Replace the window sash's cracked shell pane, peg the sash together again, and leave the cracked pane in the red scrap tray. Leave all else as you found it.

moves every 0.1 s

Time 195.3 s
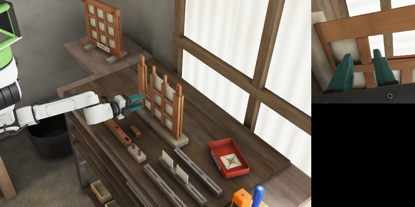C540 R485755553581515557512401508036e355733500

R495492476488500516500
R502490475488500516500
R504489475489500516500
R505489475489500515500
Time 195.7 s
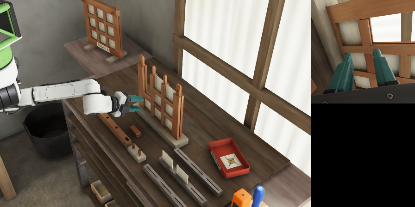C540 R483751542573545552536411526036e356720515

R505489474489500515500
R507491472489500516500
R510493469489501516500
R515497464489500515500
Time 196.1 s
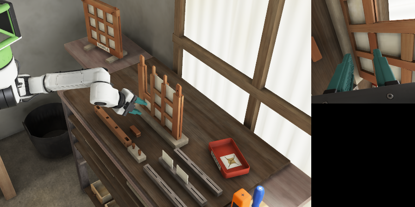C540 R486748530560567543555426539036e369714525

R520500459489500515500
R525505454489500515500
R527507453490500514500
R528508452491500513500e565497494
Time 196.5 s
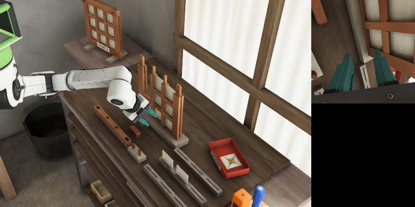C540 R495749512544584531569446549036e394713527

R528508452491500513500e564495489
R529507451491500514500
R529507451490500513500
R528507451490500513500
